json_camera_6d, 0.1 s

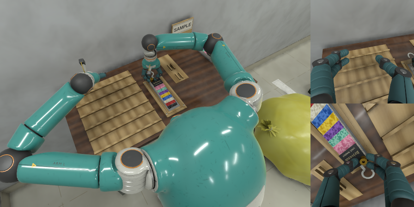R -17 -137 1002, 3 56 83, -100 -3 6, 18, tips 0 -18 145, 12 17 146, -12 17 146. L -290 -125 849, -17 -25 95, 97 -22 11, 63, tips 0 41 146, 12 -40 147, -12 -40 146. Base. Camera 811, -3 -56 -83
{"right": {"position": [-0.017, -0.137, 1.002], "rotation": [-0.056, 0.828, -0.558, -0.998, -0.027, 0.059], "gripper": 0.018, "thumb": [0.000, -0.018, 0.145], "index": [0.012, 0.017, 0.146], "middle": [-0.012, 0.017, 0.146]}, "left": {"position": [-0.290, -0.125, 0.849], "rotation": [-0.183, -0.944, -0.275, 0.969, -0.221, 0.114], "gripper": 0.063, "thumb": [0.000, 0.041, 0.146], "index": [0.012, -0.040, 0.147], "middle": [-0.012, -0.040, 0.146]}, "base": [0.000, 0.000, 0.000]}

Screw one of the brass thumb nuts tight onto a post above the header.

{"right": {"position": [-0.017, -0.137, 1.002], "rotation": [-0.073, 0.827, -0.557, -0.997, -0.042, 0.069], "gripper": 0.010, "thumb": [0.000, -0.014, 0.145], "index": [0.012, 0.014, 0.146], "middle": [-0.012, 0.012, 0.146]}, "left": {"position": [-0.290, -0.125, 0.849], "rotation": [-0.183, -0.944, -0.274, 0.969, -0.221, 0.114], "gripper": 0.064, "thumb": [0.000, 0.041, 0.146], "index": [0.012, -0.040, 0.147], "middle": [-0.012, -0.040, 0.147]}, "base": [0.000, 0.000, 0.000]}
